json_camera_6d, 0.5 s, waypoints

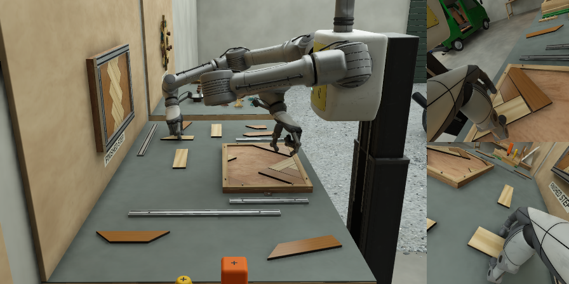R -144 -22 1838, 23 93 30, -6 32 -95, 33, tips 14 17 124, 16 85 126, 7 47 80, -11 43 71. L 252 38 1449, -13 98 15, -70 -20 68, 32, tips 14 -17 124, 16 -85 125, 7 -47 80, -11 -43 71. Base. Camera 579, -2 -95 -32
{"right": {"position": [-0.144, -0.022, 1.838], "rotation": [0.972, -0.200, -0.127, -0.057, 0.322, -0.945], "gripper": 0.033, "thumb": [0.014, 0.017, 0.124], "index": [0.016, 0.085, 0.126], "middle": [0.007, 0.047, 0.080], "ring": [-0.011, 0.043, 0.071]}, "left": {"position": [0.252, 0.038, 1.449], "rotation": [-0.700, 0.016, -0.714, -0.702, -0.198, 0.684], "gripper": 0.032, "thumb": [0.014, -0.017, 0.124], "index": [0.016, -0.085, 0.125], "middle": [0.007, -0.047, 0.080], "ring": [-0.011, -0.043, 0.071]}, "base": [0.000, 0.000, 0.000]}

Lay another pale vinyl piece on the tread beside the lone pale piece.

{"right": {"position": [-0.144, -0.022, 1.838], "rotation": [0.972, -0.199, -0.127, -0.057, 0.322, -0.945], "gripper": 0.033, "thumb": [0.014, 0.017, 0.124], "index": [0.016, 0.084, 0.125], "middle": [0.007, 0.047, 0.079], "ring": [-0.011, 0.043, 0.071]}, "left": {"position": [0.251, -0.001, 1.436], "rotation": [-0.701, 0.016, -0.713, -0.701, -0.198, 0.685], "gripper": 0.033, "thumb": [0.014, -0.016, 0.124], "index": [0.016, -0.085, 0.125], "middle": [0.007, -0.047, 0.080], "ring": [-0.011, -0.043, 0.071]}, "base": [0.000, 0.000, 0.000]}
